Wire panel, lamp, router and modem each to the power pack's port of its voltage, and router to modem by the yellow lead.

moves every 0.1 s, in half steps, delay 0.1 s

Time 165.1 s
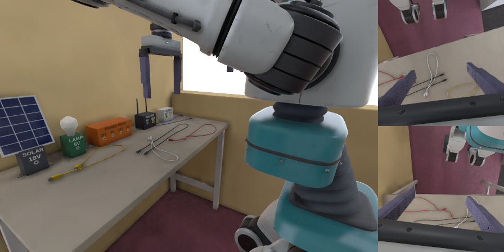C518 R553499440500600501440500420128e624440462 L481519397500600500440500420128e464464324

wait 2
R501500504500504500500
R504500511500512502500
R505498517499518504500
R508498522501524504500
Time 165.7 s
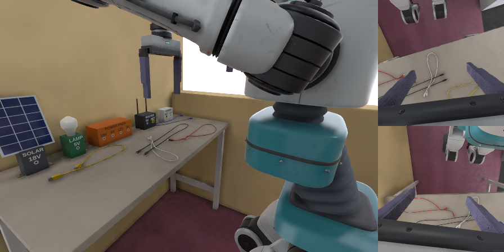C518 R553499441499600500435500424128e625440462 L481519397500600500440500420128e464464324

R509498528499532506500e529508495
R513498533499538508500e536510494
R516498537499544508500e539516497
R519500542497550508500e541522499
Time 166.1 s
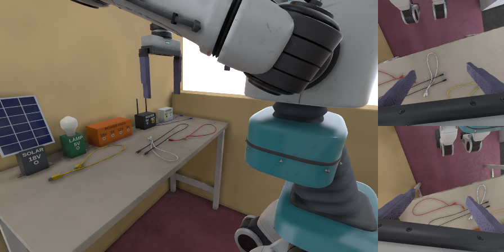C518 R556498448494600500418495443128e632443461 L481519397500600500440500420128e464464324

R521504544492556509500e545528500
R521506544490560510500e547532500
R523510545490564512500e549538500
R523514543486566512500e546544502
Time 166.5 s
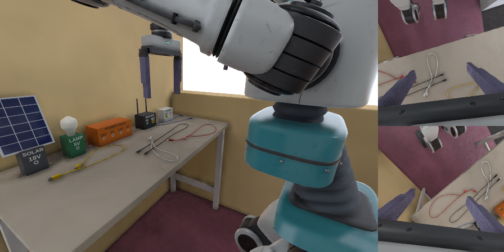C518 R560499457486599498402486484128e641449462 L481519397500600500440500420128e464464324

R521520540482568509500e542550503
R518526538478570508500e538554504
R515532533476570508500e533560508
R508536526472568507500e527564511
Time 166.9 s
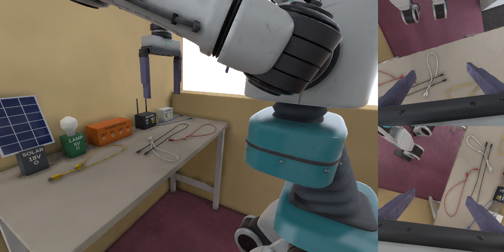C518 R564504466476597493409480537128e651460463 L481519397500600500440500420128e464464324

R499542518468566507500e518568513
R490546512467564504500e509574518
R481548503465562500500e498574522
R473548493464558496500e485570526
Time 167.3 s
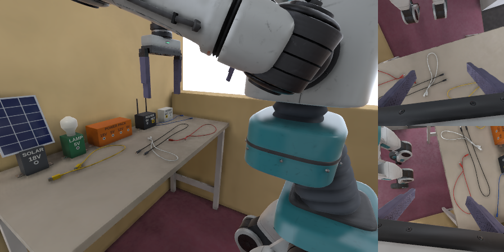C518 R563514470466593484440491580128e655476466 L481519397500600500440500420128e464464324

R464548486463554494500e475562528
R455548478463552492500e467560529
R448544471466548488500e456556531 Le500498498
R444540462470544485500e444546533
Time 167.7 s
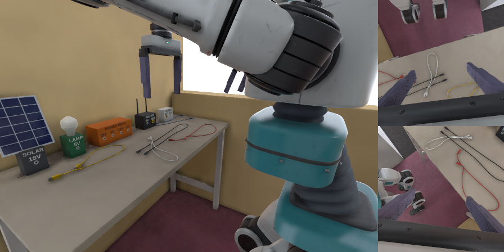C518 R555524466462589473477519595128e650491472 L481519397500600500440500420128e464464324

R437534455473542481500e437538534
R439532451475538479500e432524531
R443530452481536479500e432512527
R447526452486534475500e427502526
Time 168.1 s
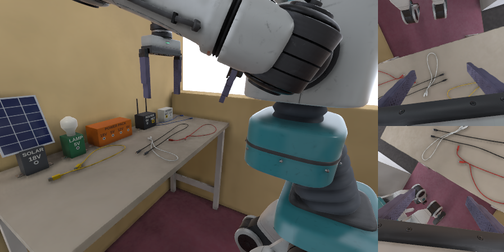C518 R542531456466588467510538592128e637499478 L481519397500600500440500420128e464463324

R454524451492532474500e423492523
R459524456498532475500e428484518
R464522461502532478500e433474513
R469520466506532479500e436468509 Le500498500
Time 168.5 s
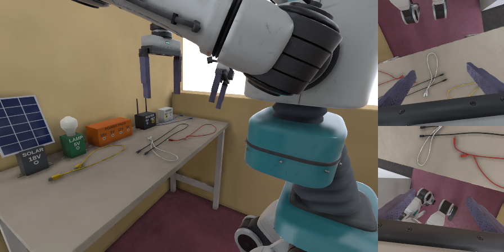C518 R532537446475592471539537584128e620498483 L481519397500600500440500420128e464463324

R474520475509532481500e438464506
R479518482513532482500e445458501
R486516489515530484500e446454497
R488514498517530487500e452454494
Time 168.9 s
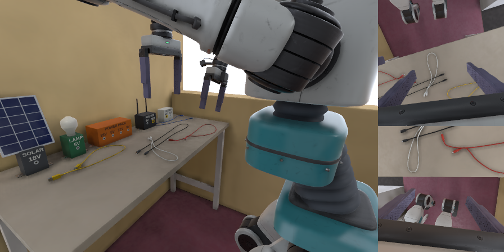C518 R527541441484597484563523574128e606489484 L481520397500600500440500420128e464463324

R491512503518528491500e463458494
R495510507517526493500e465460490
R496508511517524495500e469460489
R496506513517522497500e472462487
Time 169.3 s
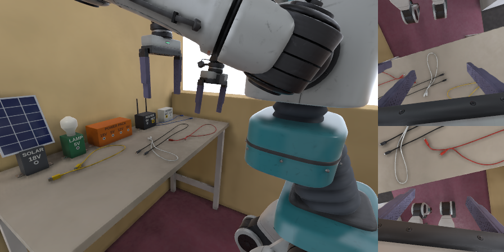C518 R525544442489599499578509561128e596480483 L481519397500600500440500420128e464463324

R498504514514520498500e478468488
R498502514513516498500e483474491
R498500512510512500500e487478492
R499500508508510499500e493482495
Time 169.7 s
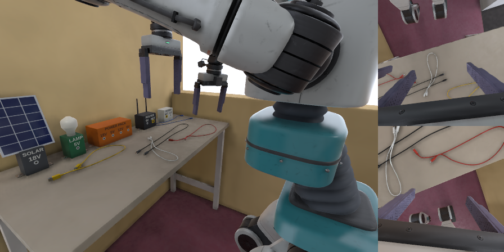C518 R524544445491599512586502550128e591473480 L481519397500600500440500420128e464463324

R501500506506506499500e493488495
hold
hold
hold
B503500494
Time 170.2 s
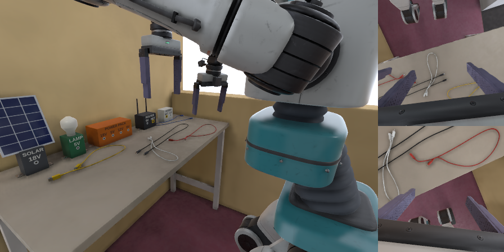C518 R524544446492598516588500547128e590470479 L481519397500600500440500420128e464463324

B509500481
B515500467
L499502504 B521499454
R502502502500502500500 B526498444
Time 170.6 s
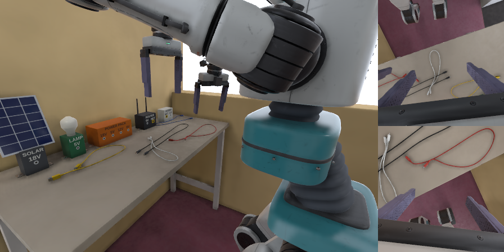C518 R526544451493598516591500542128e594470481 L481519404500600500436500423128e460463332

L502500502 B530498436
B532498430
B533498427
B533498428
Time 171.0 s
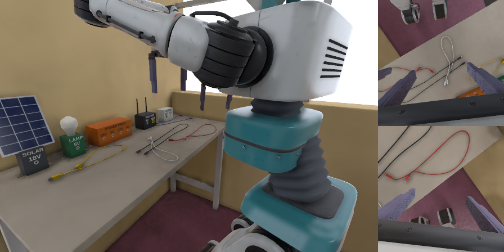C518 R537545468496598517597500524128e609470484 L484519431500600500422500437128e450463365

B532498431
B529498437
B524499446
B519499458
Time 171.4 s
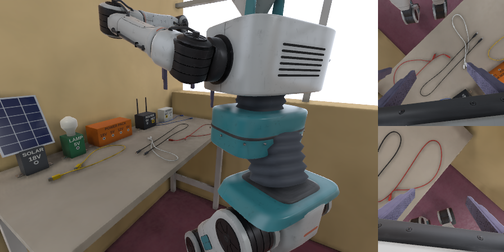C518 R553545485500598517600500503128e626470485 L492519459500600500411500455128e445463402

B514499471
B507500484
R498498500 L498500498 B502500498
B501500512
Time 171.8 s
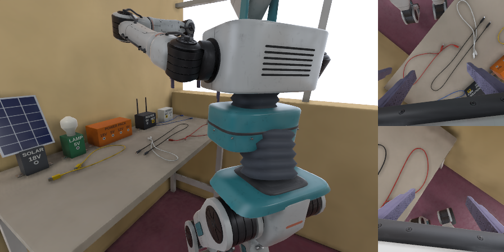C518 R561545491501598517600500493128e634470484 L498519472500600500407500464128e446463419

B502500525
R498502502500498500500 B504500536
L498500500 B505500546
B506501556
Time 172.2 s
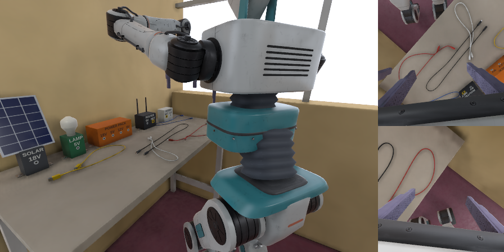C518 R553545491500598518600500500128e627470490 L492519468500600500410500457128e443463412

R498500498 L498500500 B507501564
B508501570
L498500500 B508500574
B507500576
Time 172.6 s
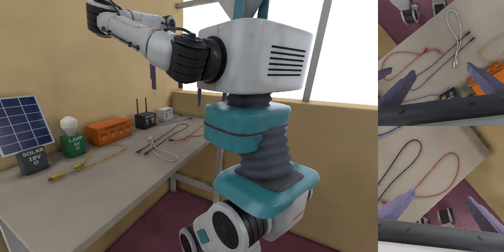C518 R530545490497598517598500520128e603470503 L475519456500600500419500441128e438463391

B507500576
B508501573
B508501569
B507501563
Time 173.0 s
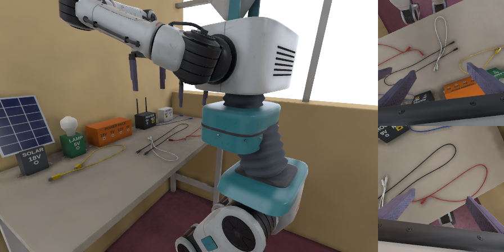C518 R504545484493598516591500542128e572470513 L458519437500600500435500424128e437463366

B505500555
B504500545
B503500534
R500500502 L502500502 B502500522
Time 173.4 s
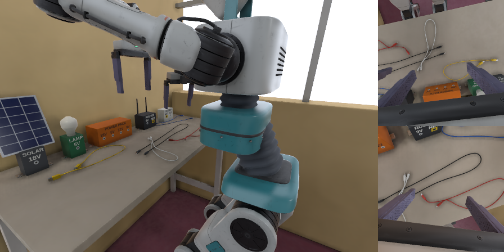C518 R486545475490598515583500557128e548470515 L449519421500600500449500414128e440463347

R502500502 B501500510
L502500502
hold
hold
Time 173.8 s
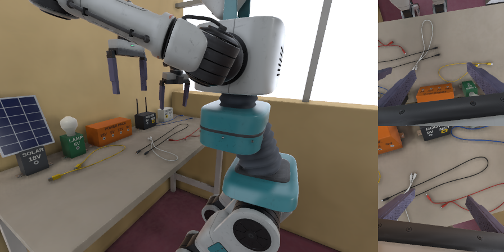C518 R482545473490598514580500560128e542470515 L447519417500600500453500412128e441463343

hold
R494508497500502500460 L497504495500490500460
R485518493500504500460 L492508490500476500460
R469532489500508500460 L485514483500458500460
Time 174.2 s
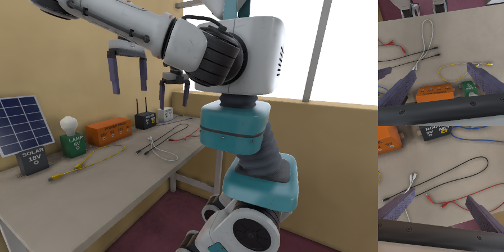C518 R482545473490598514581500559128e542470515 L447520417500600500455500411128e441463343

R456546484500512500500 L478520476500438500500
R445562478500514500460 L473526471500422500500
R436572473500516500460 L469530466500414500460e501502462
R432576472500516502460 L468530464500410500460e501504460
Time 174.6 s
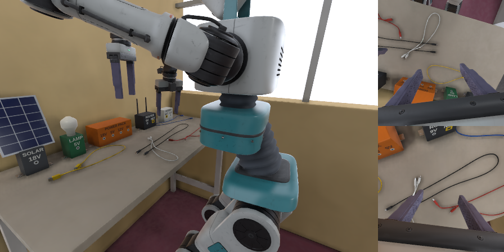C518 R473555469492599515585499552087e531475511 L442524412500600500498500400088e440465338

R434574472500516502460 L468530464500408500460e503504462
R439566475500516502474 L468530464500408500460e502504464
R450554481502514502500 L468530464500408500500e502506464
R466536486502508502500 L470530464500408500460e504506466
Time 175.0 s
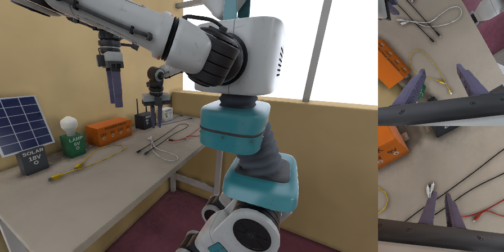C518 R459571463494599516591499541021e516484501 L435531404500600500562500422067e441465329

R479522492500504502500 L470530464500408500473
R490510496 L468530464500410502500
R496502499 L468530464500410502500
L468530464500408500500
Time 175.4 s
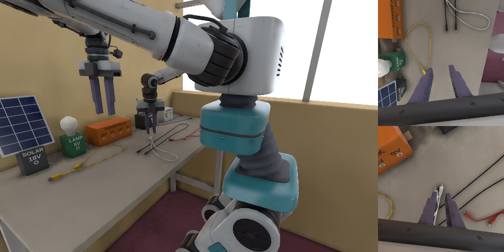C518 R454577461494598516593500537021e511488497 L428537396500600500598500480029e442467322

L468530464500408500500e504508474
L467530466500408500500e506504477
L467530466500408500500e506506477
L468530464500408502500
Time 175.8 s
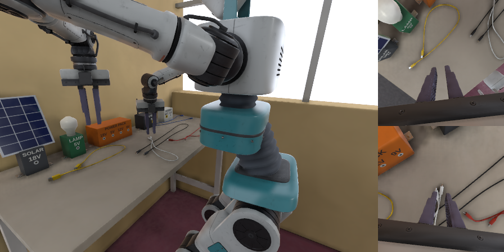C518 R453577461494598516593500537021e512488497 L421544388500600500588500548020e443469317

L468530464500408502500
L470530464500408500500
L470530464500408500500
L468530464500408500500e505506485
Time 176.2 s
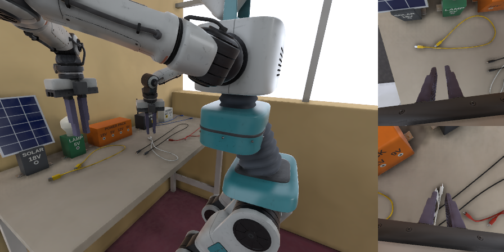C518 R453577461494598516593500537021e512488497 L414551380500600500536500593020e444472312

L468530464500408500500e504504487
L467530466500408502500e502508488
L469532466500410502500e502510490
L471528469500418500500e501510492
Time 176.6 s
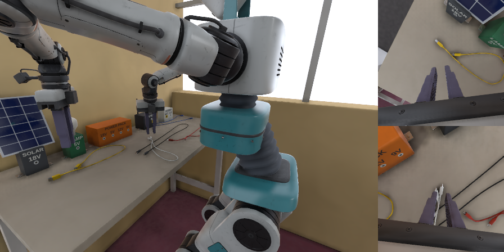C518 R453576461493598516593500537021e512487497 L407558373500600500468500595020e444474309

L475522471500430500500e500522490
L481516480500450500500e500522490
L490510488500470500500
L495504495498486502500
